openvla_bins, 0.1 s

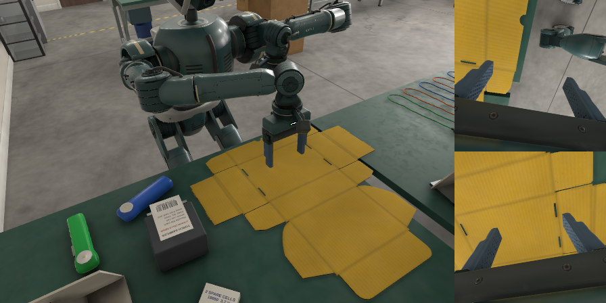R 151 10 781, 9 81 58, -88 34 -34, 90. L 143 -176 986, 1 73 69, -47 -60 65, 102. Base. Camera 1441, -5 -77 -64

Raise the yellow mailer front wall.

128 128 128 128 128 128 208 127 130 129 128 128 128 183 128 128 128
